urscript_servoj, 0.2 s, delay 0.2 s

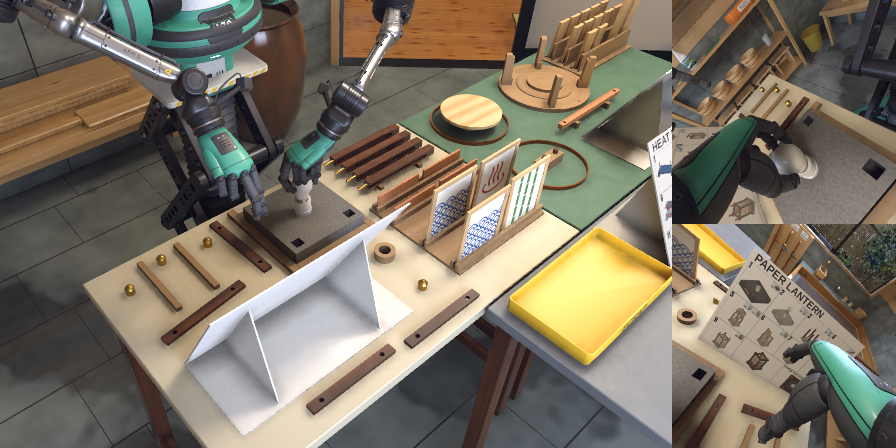R joints -34 131 24 128 59 -43 87, 454 -208 236, 0 0 -100, 100 0 0, 96, tips 15 -12 123, 24 105 124, 6 106 125, -10 40 66, -21 39 59. L joints 81 34 -98 97 108 -52 -56, 388 -9 128, 0 1 -100, 30 95 1, 38, tips 16 -22 126, 26 -77 126, 4 -75 125, -10 -41 66, -22 -39 60. Torso joints 322. Base. Camera 1241 -667 980, -55 49 -67, 66 75 1
servoj([-0.5954, 2.2862, 0.4247, 2.2393, 1.0304, -0.7504, 1.5145]) # right
rq_move(0) # right
set_thumb([0.015, -0.012, 0.123]) # right
set_index([0.024, 0.105, 0.124]) # right
set_middle([0.006, 0.106, 0.125]) # right
set_ring([-0.010, 0.040, 0.066]) # right
set_little([-0.021, 0.039, 0.059]) # right
servoj([1.4133, 0.5924, -1.7166, 1.6991, 1.8913, -0.9143, -0.9726]) # left
rq_move(153) # left
set_thumb([0.016, -0.022, 0.126]) # left
set_index([0.026, -0.077, 0.126]) # left
set_middle([0.004, -0.075, 0.125]) # left
set_ring([-0.010, -0.041, 0.066]) # left
set_little([-0.022, -0.039, 0.060]) # left
set_torso([0.322])
set_base([0.000, 0.000, 0.0000])

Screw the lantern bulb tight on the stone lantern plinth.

servoj([-0.5900, 2.2847, 0.4243, 2.2431, 1.0330, -0.7526, 1.5132]) # right
set_index([0.023, 0.106, 0.124]) # right
servoj([1.3949, 0.2695, -1.6677, 1.2976, 2.0245, -1.5198, -1.8553]) # left
rq_move(192) # left
set_thumb([0.018, -0.040, 0.122]) # left
set_index([0.025, -0.068, 0.125]) # left
set_middle([0.004, -0.066, 0.122]) # left
set_ring([-0.010, -0.040, 0.066]) # left
set_little([-0.021, -0.039, 0.060]) # left
set_torso([0.321])
set_base([0.000, 0.000, 0.0001])
